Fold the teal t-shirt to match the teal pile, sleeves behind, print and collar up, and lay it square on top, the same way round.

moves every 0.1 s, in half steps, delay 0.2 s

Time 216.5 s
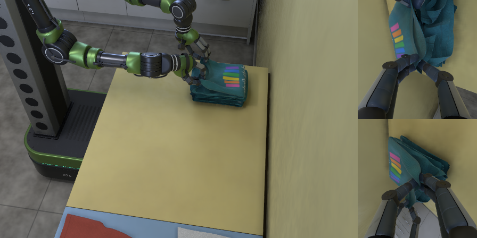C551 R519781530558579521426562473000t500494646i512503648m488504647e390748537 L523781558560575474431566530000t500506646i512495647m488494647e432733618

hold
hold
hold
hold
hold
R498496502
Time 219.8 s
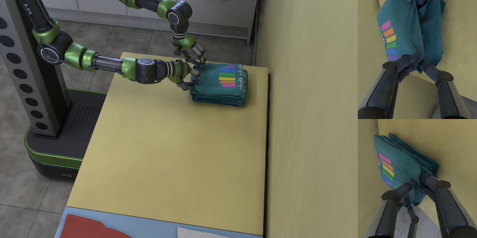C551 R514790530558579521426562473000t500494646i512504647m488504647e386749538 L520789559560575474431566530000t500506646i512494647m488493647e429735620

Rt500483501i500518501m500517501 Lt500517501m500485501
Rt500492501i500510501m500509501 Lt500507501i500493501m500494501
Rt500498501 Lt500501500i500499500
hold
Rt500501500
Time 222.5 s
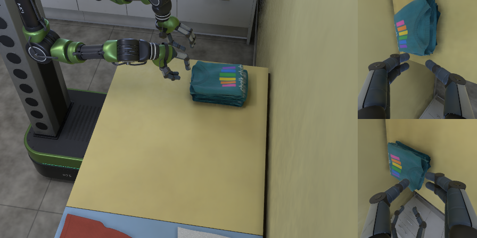C551 R501768528556582514421558481032t500475646i512524647m488524647e375751541 L506768564567572479432570522032t500525645i512476646m488476647e418742625

R506474500500510502500 L506476500498492496500
R504482500 L504484500500494496500
hold
R500496502 L500496502
hold
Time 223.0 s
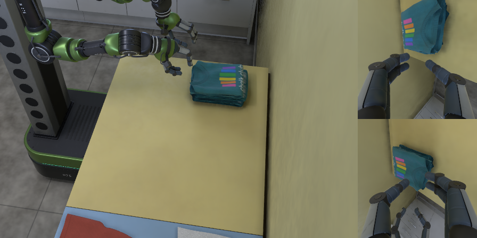C551 R503763527556582511419557485032t500475646i512524647m488524647e377750540 L508764564569570482433572518032t500525645i512476646m488476647e419741624

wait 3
R498500502
hold
hold
R494500502t500492500i500508500m500508500 L494500504t500509500i500491500m500491499
R488500500t500484500i500516500m500516500 L490500508498500498500t500517500i500483500m500483499
R478500497500498500500t500477500i500523500m500523500 L479502513498500496500t500524500i500476500m500476500
R466500495t500474500i500526500m500526500 L471504519498498494500t500526500i500473500m500474500
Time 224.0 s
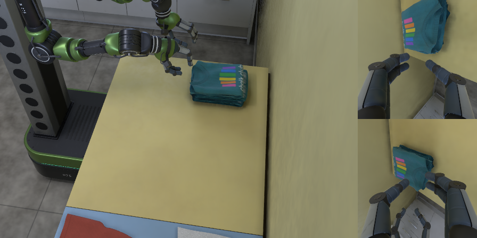C551 R503764527556582511419557485035t500473646i512525647m488526647e376750540 L508764564570570482433572518036t500527645i512475646m488474647e419741624

R456502490500498498500t500474499i500528499m500526499 L463506525498498492500t500524500i500472500m500476500
R450502490500498498500t500474499i500528499m500527499 L457506528498498492500t500526500i500477501m500473500
R444504488500496498500t500484500i500519499 L451508532496498490500i500486500
R440504488500496498500t500491500 L447508536496498490500i500491499m500490499
R436504488500496498500t500496500m500503500 L446510538496496490500
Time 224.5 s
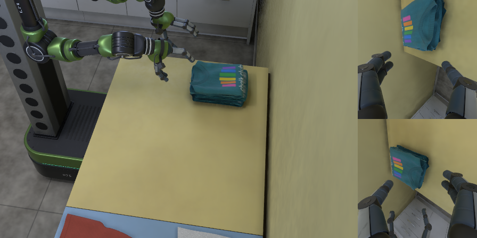C551 R496764526556582511420557484112t500435646i512565647m488564647e371751542 L502765568572567482436575516113t500565646i512435647m488436647e412744629

R436504488500496496500 L447510536496496490500
R438504488 L447510536498496490500
R442504488 L451508534498498490500
R450504488500498498500 L455508530498498490500
R456504490 L461506525498498492500
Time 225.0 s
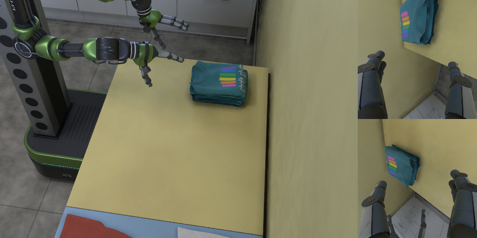C551 R483765523558581513421559482126t500425646i512574646m488574647e360750546 L492767575577561482441579513126t500575646i512426647m488426647e400749638

R466502493500498498500 L471504519498498494500
R476502497 L479502513498498496500
R486500497500498500500 L488502510
hold
hold
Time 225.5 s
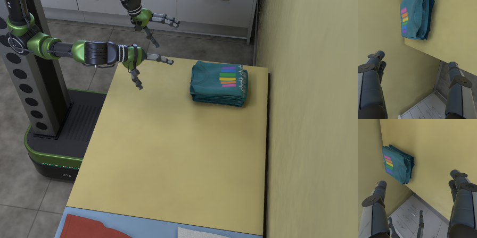C551 R475766521558580514422560481126t500425646i512574646m488574647e354749550 L484768580581556483445583511126t500575646i512426647m488426647e392750646

hold
hold
hold
hold
R498500502
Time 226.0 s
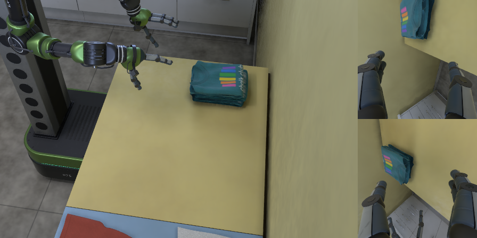C551 R474766521558580514422560480126t500425646i512574646m488574647e355749550 L484769580581556483445583511126t500575646i512426647m488426647e391751647

hold
hold
hold
hold
hold
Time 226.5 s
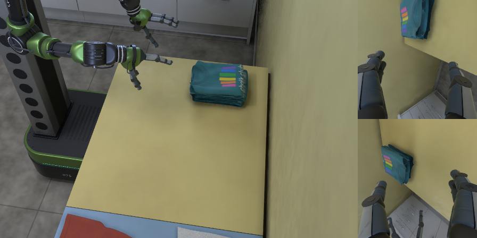C551 R474766521558580514422560480126t500425646i512574646m488574647e354749551 L484769580581556483445583511126t500575646i512426647m488426647e391751647

done
